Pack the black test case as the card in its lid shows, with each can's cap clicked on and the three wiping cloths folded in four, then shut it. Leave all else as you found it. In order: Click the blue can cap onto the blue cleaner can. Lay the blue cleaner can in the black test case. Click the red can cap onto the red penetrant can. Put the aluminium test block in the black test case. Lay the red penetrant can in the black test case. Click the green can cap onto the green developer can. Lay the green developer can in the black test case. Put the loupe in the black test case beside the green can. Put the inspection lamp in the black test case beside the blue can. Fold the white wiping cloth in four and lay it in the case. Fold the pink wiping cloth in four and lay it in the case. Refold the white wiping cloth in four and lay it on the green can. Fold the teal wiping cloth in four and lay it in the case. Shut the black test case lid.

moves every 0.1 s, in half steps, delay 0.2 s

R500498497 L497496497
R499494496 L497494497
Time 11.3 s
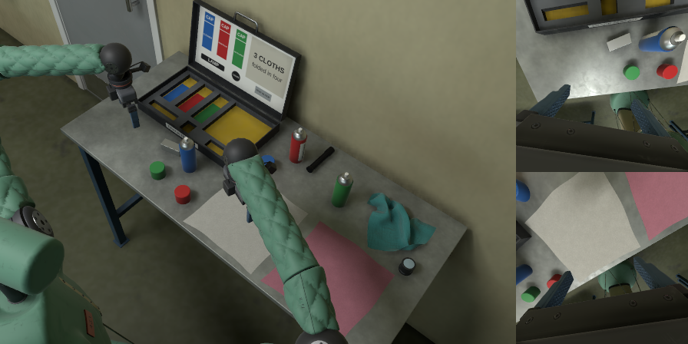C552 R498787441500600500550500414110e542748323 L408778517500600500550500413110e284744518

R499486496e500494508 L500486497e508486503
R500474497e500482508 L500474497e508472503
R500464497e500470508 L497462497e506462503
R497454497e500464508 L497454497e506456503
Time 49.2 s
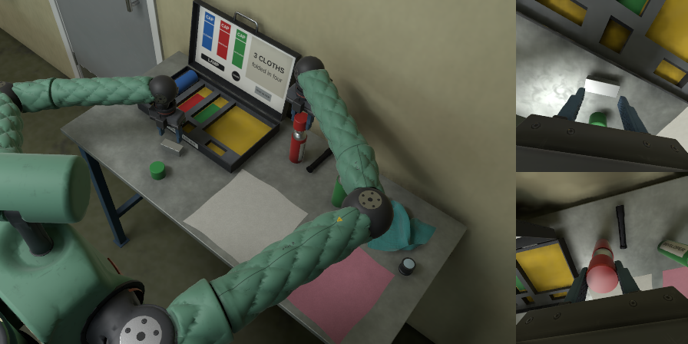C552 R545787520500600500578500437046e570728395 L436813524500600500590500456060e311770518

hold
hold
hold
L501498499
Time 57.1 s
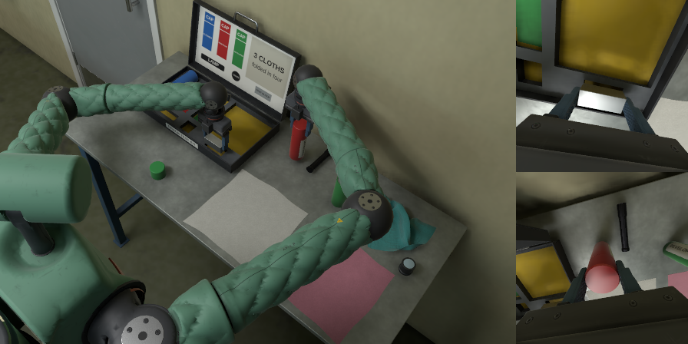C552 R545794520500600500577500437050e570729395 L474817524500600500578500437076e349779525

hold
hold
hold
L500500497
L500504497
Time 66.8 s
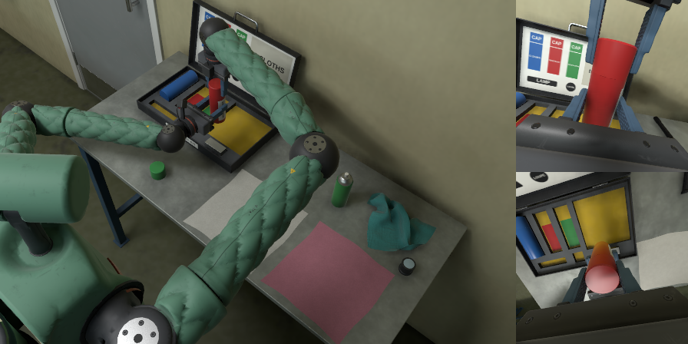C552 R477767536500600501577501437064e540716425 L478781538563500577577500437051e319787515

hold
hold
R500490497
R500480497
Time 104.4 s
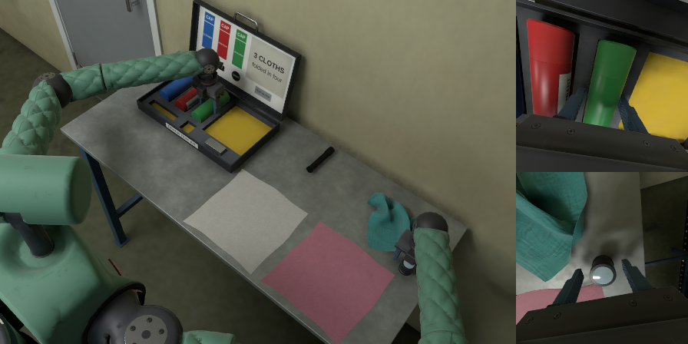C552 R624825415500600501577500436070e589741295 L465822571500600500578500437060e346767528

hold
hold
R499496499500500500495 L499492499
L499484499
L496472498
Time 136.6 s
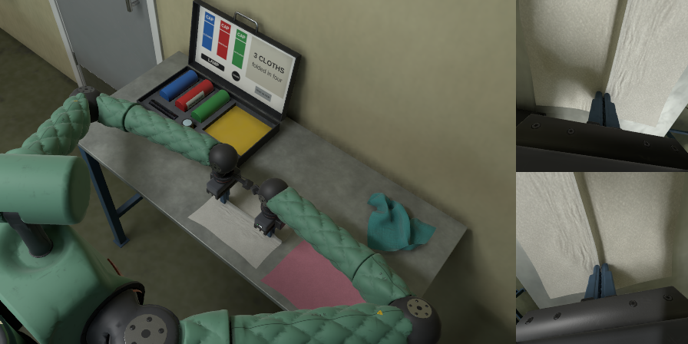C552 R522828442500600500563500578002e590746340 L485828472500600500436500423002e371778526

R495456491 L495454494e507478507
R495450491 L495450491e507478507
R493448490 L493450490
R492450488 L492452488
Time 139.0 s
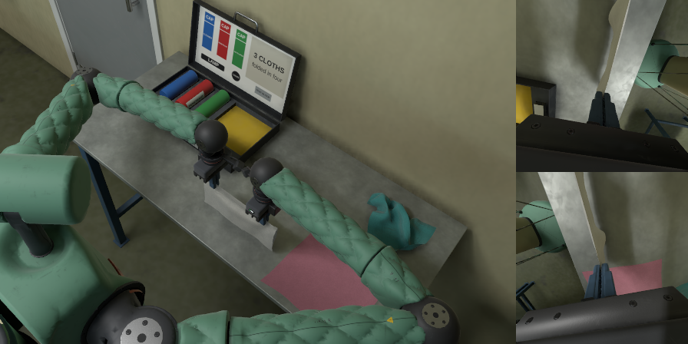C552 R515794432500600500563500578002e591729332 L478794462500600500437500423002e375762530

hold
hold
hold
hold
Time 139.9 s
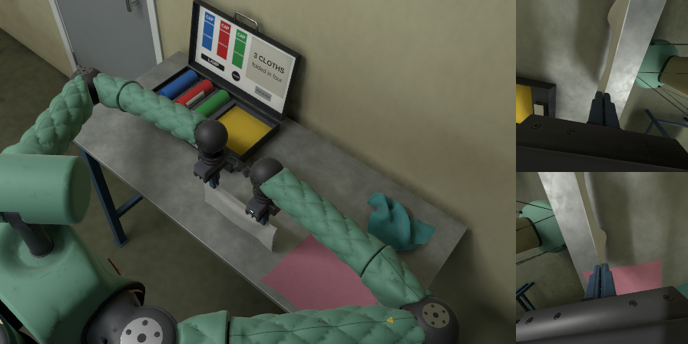C552 R516794432500600500563500578002e591729332 L478795462500600500437500423002e375762530

R514518517496502504500 L512518519494500503500
R516520520493500504500 L515522522494498505500
R518524525491500505500 L518526525493500507500
R519526526491500505500 L519526526490500507500
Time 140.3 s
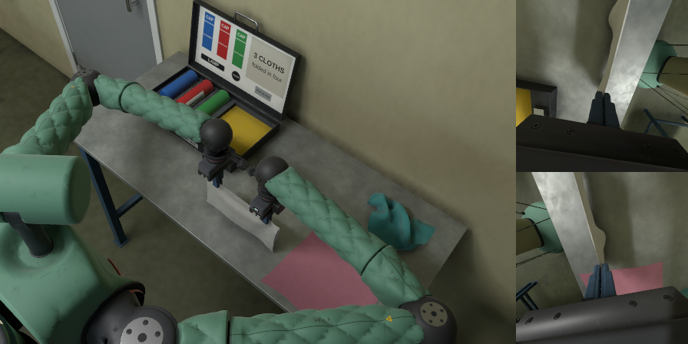C552 R519799436497600496563505577002e591732334 L481798466497600496437495423002e375764529

R519528526491500508500 L519526526490500507500
R520526525491500508500 L518526525491500508500
R520524525490500507500e496512531 L518526525491500508500
R519524523490500507500 L518526525490500507500
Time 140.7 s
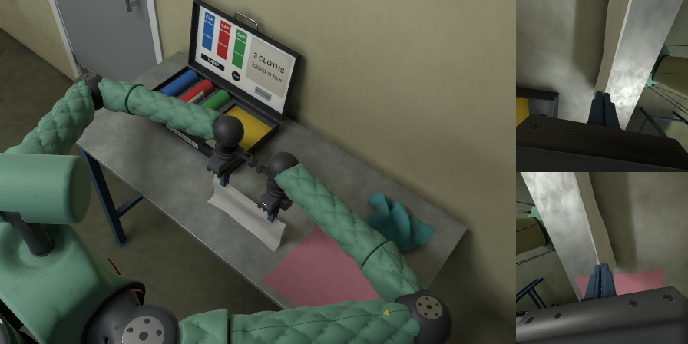C552 R523805441491599489563514576002e591736338 L486805472491599489437486423002e377767528

R518526525490500507500 L516526526490500507500
R518526525491500508500 L518524525491500508500
R518528525490500507500 L518526525491500508500e520512492
R519526523490500507500 L518526525490500507500e523508492
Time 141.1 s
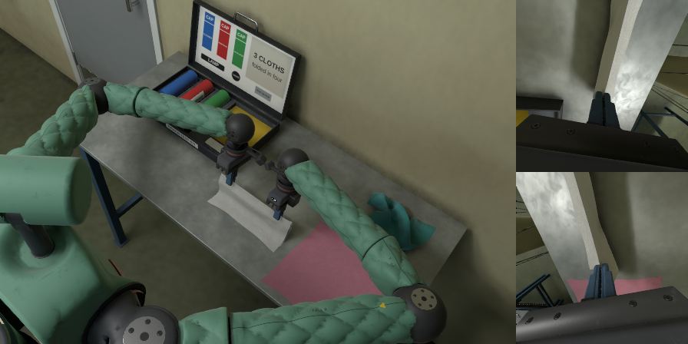C552 R527811447485597482562523575002e590739344 L490811477486597482438477425002e380771527

R518526522490500507500 L518526525490500507500e523512492
R518528522491500508500 L518528525491500508500
R518526525491500508500 L518528525491500508500
R520526525491500505500 L518528525493500507500
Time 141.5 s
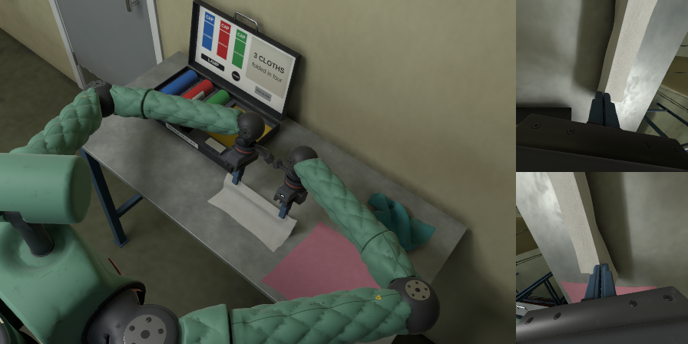C552 R532817452479595475560533573002e589742349 L495817482480595475440468427002e383773526

R519528523493500504500 L518528525493500507500
R515524522493500504500 L515522522494500505500
R515520519494500505500 L512520519496500504500
R511514514 L508514514497500503500e521498496
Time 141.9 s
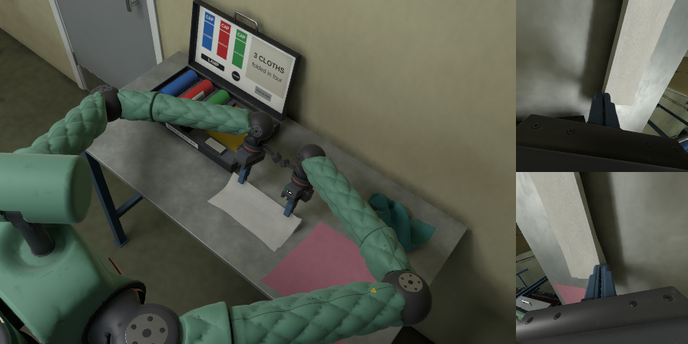C552 R536823457475592469558540571002e587746355 L499823487475592469442460429002e387776524

R505508509499500501500 L507510510497500503500e518490499
R503502503 Le516492499
L499498501
hold
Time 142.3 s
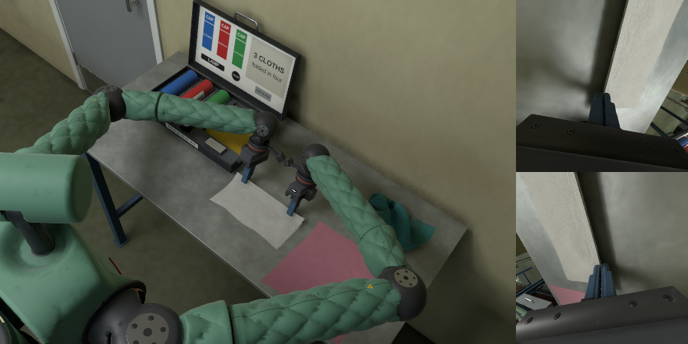C552 R538826459473591468558542570002e586748358 L501826490473591467443458430002e390774524

hold
R499496499499500499528 L497498500500500500528
hold
hold
hold
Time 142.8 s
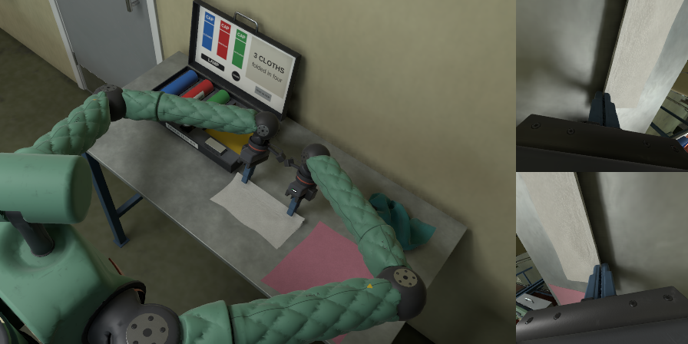C552 R538826459473591467558542570014e586748358 L501826490473591467443458430014e390774524

hold
R497498500
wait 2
R497494500 L499494501
R499488501 L500488503
R503480506 L503480506
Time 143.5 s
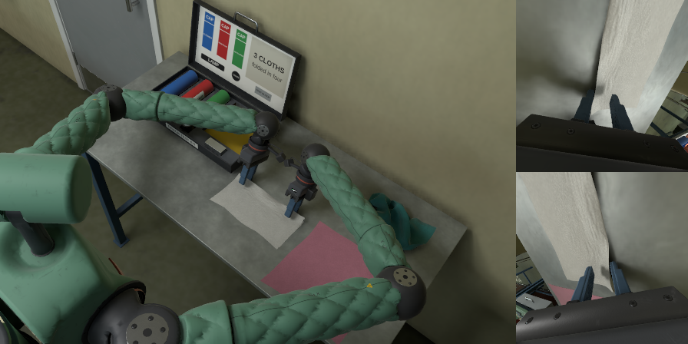C552 R538826459473591467558542570030e586748358 L501826490473591467443458430030e390774524

R505470509 L504470507
R508464512 L507464510e518478502
R510460513 L511460512e521454508
R507468510 L508466509e521452508
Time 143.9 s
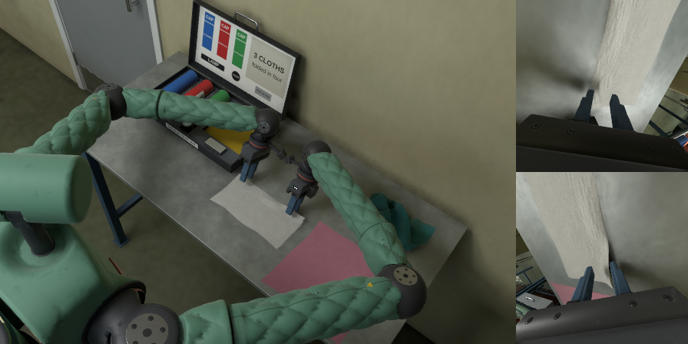C552 R539822461473591467558542570030e586746359 L502822491473591467443458430030e391771525

R503482503 L501480504
hold
R497496500 L497498500
hold
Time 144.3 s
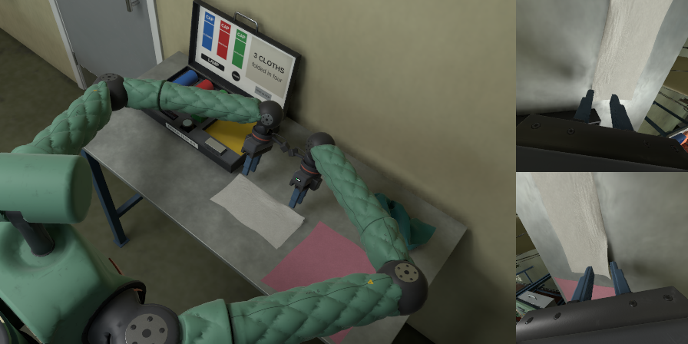C552 R541817463473591467558542570030e586744359 L503817493473591467443458430030e392764527

R497496500501502499516 L497496500501500499500
R496492498503506497500 L492492500503500497500
R493486498504510493500e500490503 L486486502506500495500
R490482498509516489500 L477482505509500492500
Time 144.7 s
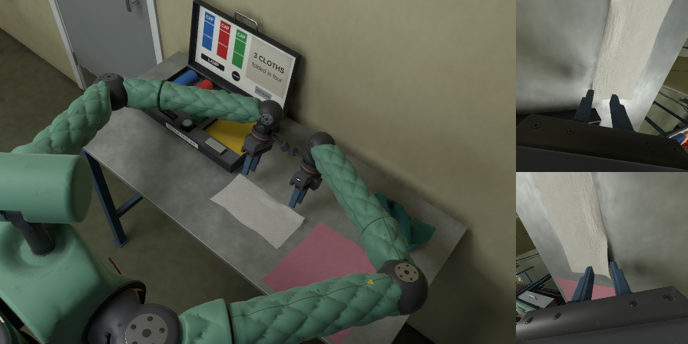C552 R541817463474591468559541569031e586744359 L503817493474591468443458429030e391764527

R487480498510520485500 L473478506510500490500
R489476500513524482500 L469474508513500490500
R489474500513526482500 L467472509514500489500
R487474498513528482500 L467472509513500488500
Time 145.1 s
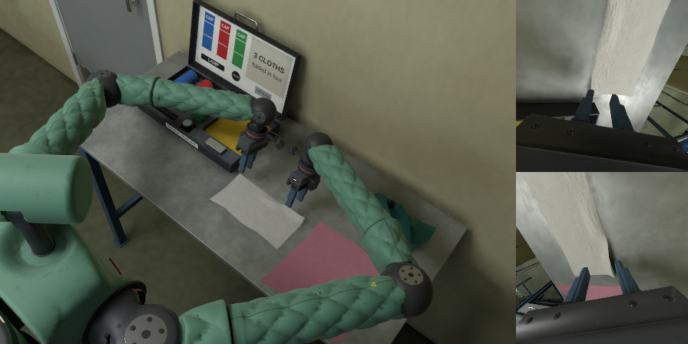C552 R539814463478595477570532564046e588739355 L499813494479594474440466427030e384761529

R487476498513528482500 L469472508513500488500
R486478500513526482500 L469472508514500489500
R483480500515526481500 L466472507514500489500
R483482500515526481500e498484504 L464474509514500489500e460484504
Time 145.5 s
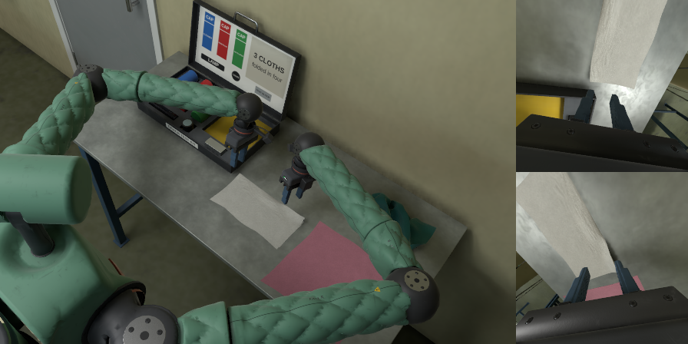C552 R537809463488599490585515550046e589736351 L492808496487598484438479424030e374758531

R480484499512528486500e498488510 L466476507514500489500e460482504
R477488499506532492500e495496518 L466476507514500489500
R476494498500534497500e495504521 L463480505510498488500
R476496498500534500500 L460482502505496487500
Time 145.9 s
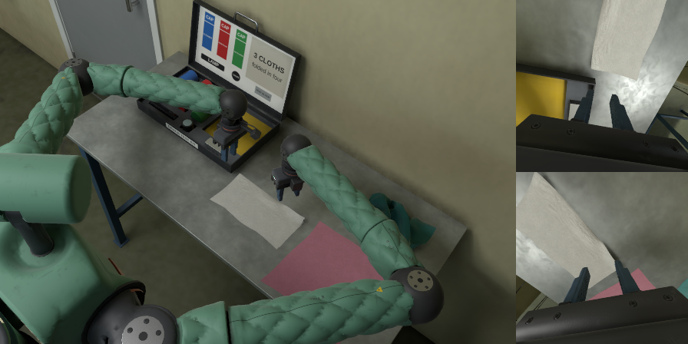C552 R533806463499600500594501533046e589732350 L485803498496600494437493423030e364753532

R473498498500536500500 L456486500500494489500
R472498499500536500500 L453488497498490489500
R470500501499536501500 L451492494493490487500
R469502499499534501500 L451494494492490488500
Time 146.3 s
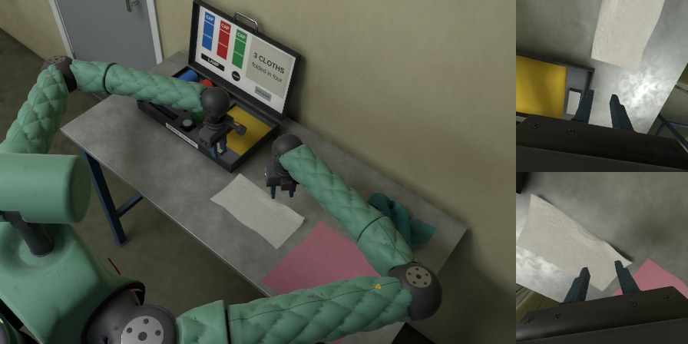C552 R528806463500600500600500507046e588732353 L477800499504600498439501420030e350753531

R469504499500534500500e494508525 L451498494492490488500
R472504499500536500500e492504527 L452496493492490488500
R470502498500536500500 L452496493492490488500
R469504499500534500500 L451498491492488488500
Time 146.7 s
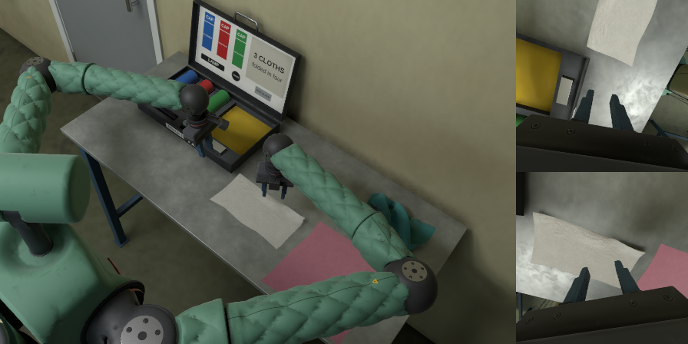C552 R522807463500600500598500482046e587733357 L467799498514599493446502416030e334754529

R472504499500534500500 L452496493492490488500
R472502499501534501500 L453496494492490488500
R472502499501534501500 L455498493493490490500
R475502499500530500500 L461496493493492490500
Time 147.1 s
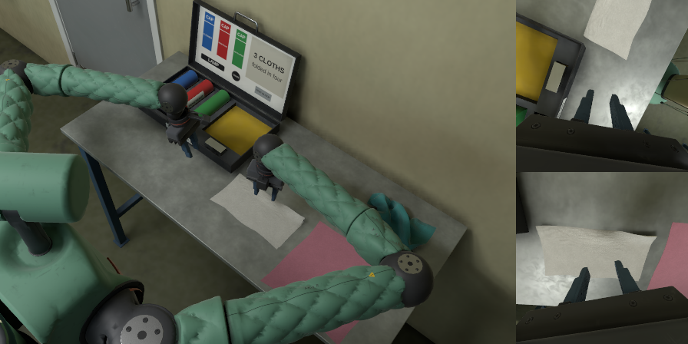C552 R516808463500600500590500457046e586735360 L456799497523597488453501412030e317754524

R480502497500524500500e494504520 L469496493495494491500
R486502497500518500500 L476496495497494494500
R492500497500510500500 L486498497
R497498497500504500500 L494496497499498499500
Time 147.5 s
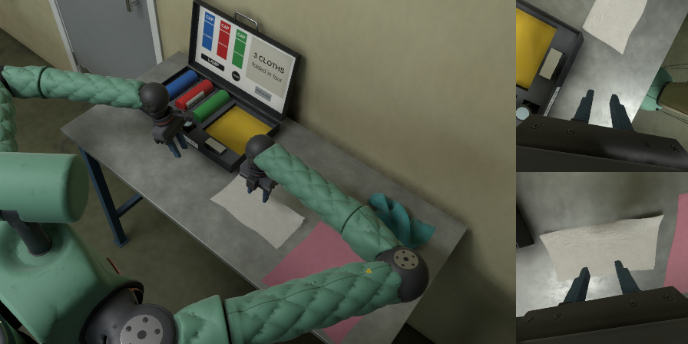C552 R511809464500600500580500440046e585735363 L448799497530594486458500409030e306753519

R500498497 L500498497
hold
hold
hold
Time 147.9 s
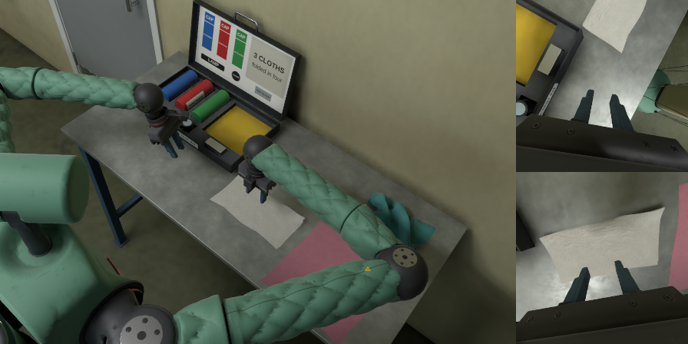C552 R510809464500600500578500437046e585735364 L447799497532594486459500409030e305753519

hold
R503496494 L503496494
hold
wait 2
R500502497
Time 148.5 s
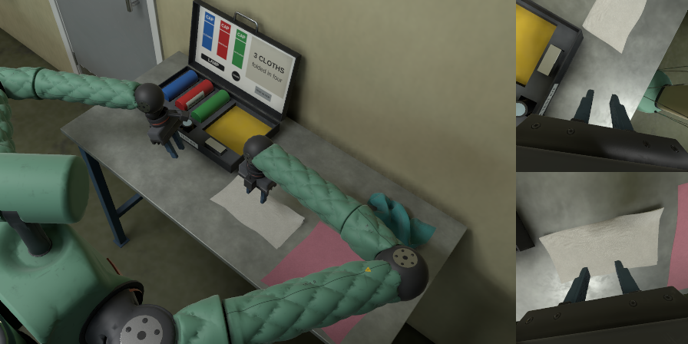C552 R510809463500600500578500437046e585735363 L447799496531594486459500409030e305753519

R500508497
R500514497
R501520499
R503524497
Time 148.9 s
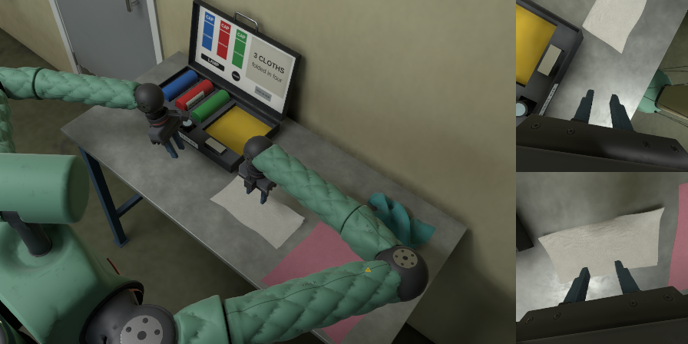C552 R510810463500600500578500437046e585736363 L447799496532594486459500409030e305753519

R503526497
R504526499
R503528500
R503530500
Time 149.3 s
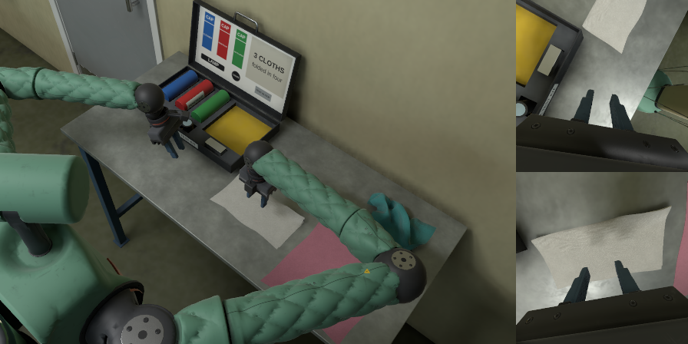C552 R511816463500600500578500437046e585740363 L447799496531594486459500409030e305753519

R501530499e497514508
R501526499
R501526499
R500526497
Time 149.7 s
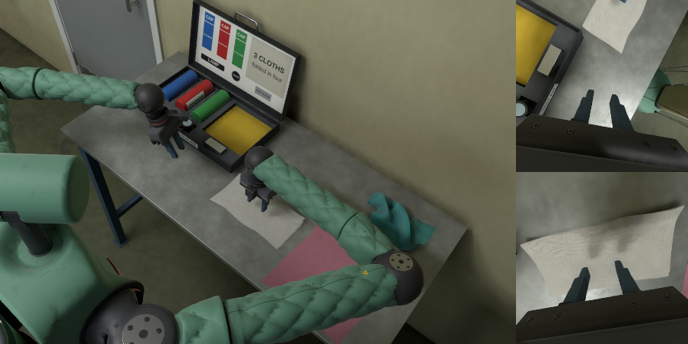C552 R511823464500600500578500437046e585742364 L447799496532594486459500409030e305753519

R500522497
R500516497
R500510497
hold
